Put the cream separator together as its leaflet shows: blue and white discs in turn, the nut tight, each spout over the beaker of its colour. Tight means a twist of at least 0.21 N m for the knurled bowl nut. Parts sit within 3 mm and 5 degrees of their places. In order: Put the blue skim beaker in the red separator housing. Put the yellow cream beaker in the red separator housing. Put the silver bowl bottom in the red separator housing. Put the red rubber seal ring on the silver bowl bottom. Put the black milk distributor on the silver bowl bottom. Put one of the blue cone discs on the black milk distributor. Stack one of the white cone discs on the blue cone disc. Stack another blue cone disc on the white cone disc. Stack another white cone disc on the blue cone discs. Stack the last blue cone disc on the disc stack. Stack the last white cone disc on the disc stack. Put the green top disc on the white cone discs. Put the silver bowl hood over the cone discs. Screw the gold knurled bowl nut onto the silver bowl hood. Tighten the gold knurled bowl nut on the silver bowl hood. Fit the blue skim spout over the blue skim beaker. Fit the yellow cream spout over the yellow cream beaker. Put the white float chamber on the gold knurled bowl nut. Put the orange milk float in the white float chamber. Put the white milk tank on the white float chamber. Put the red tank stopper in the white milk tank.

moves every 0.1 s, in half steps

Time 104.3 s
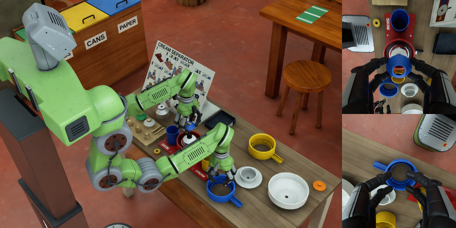C543 R527829506500600500409500542030t519477646i518523647m482523647r482477646e458780475 L498811567501600500574500567045t519530646i518469646m482472646r482528646e424766551

L497516500
L497534500
L497550497
L498552499
L497544500
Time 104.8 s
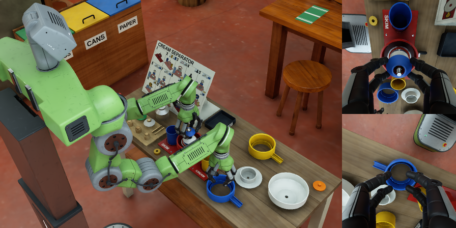C543 R527829506500600500409500542030t519477646i518523647m482523647r482477646e458780475 L498821566500600500574500567045t519530646i518469646m482472646r482528646e423771550

L497534500
L497528500
L497530500i501517496m501513497r501486496
L497526500
L497522500
